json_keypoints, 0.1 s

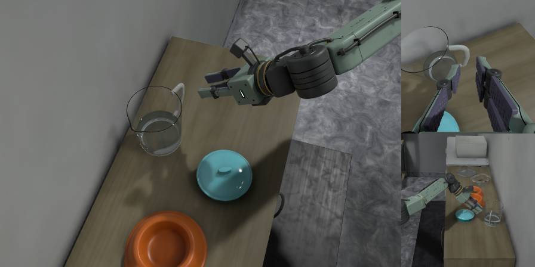R 704 393 152, 64 40 -65, 41 -90 -15, 25. Camera 271 646 830, 44 -23 -87, -49 -87 -2
{"arm": {"points": [627.2, 344.8, 230.1, 695.0, 413.4, 155.3, 713.4, 373.1, 148.4]}}

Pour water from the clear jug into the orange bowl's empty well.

{"arm": {"points": [641.6, 355.6, 216.1, 708.8, 424.7, 141.3, 727.5, 384.6, 134.4]}}
